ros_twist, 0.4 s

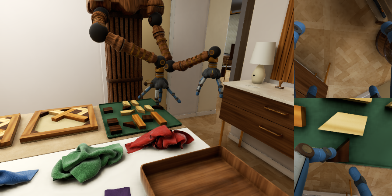R 574 24 56, 0 0 -100, -74 67 0, 46, tips 0 -33 179, 146 0 158, 0 33 179, -146 0 157. L 680 393 117, 0 0 -100, 0 -100 0, 195, tips 0 110 179, 110 0 179, 0 -110 179, -110 0 179. Base. Camera 1557 -540 466, -85 41 -32, 43 90 1

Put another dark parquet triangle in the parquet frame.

right_twist: {linear: {x: 0.000, y: -0.004, z: -0.002}, angular: {x: 0.00, y: 0.00, z: 0.00}}
right_gripper: {position: 0.046}
right_thumb: {thumb_x: 0.000, thumb_y: 0.000, thumb_z: 0.000}
right_index: {index_x: 0.000, index_y: 0.000, index_z: 0.000}
right_middle: {middle_x: 0.000, middle_y: 0.000, middle_z: 0.000}
right_ring: {ring_x: 0.000, ring_y: 0.000, ring_z: 0.000}
left_twist: {linear: {x: 0.000, y: 0.000, z: 0.000}, angular: {x: 0.00, y: 0.00, z: 0.00}}
left_gripper: {position: 0.195}
left_thumb: {thumb_x: 0.000, thumb_y: 0.000, thumb_z: 0.000}
left_index: {index_x: 0.000, index_y: 0.000, index_z: 0.000}
left_middle: {middle_x: 0.000, middle_y: 0.000, middle_z: 0.000}
left_ring: {ring_x: 0.000, ring_y: 0.000, ring_z: 0.000}
cmd_vel: {linear: {x: 0.000, y: 0.000}, angular: {z: 0.000}}
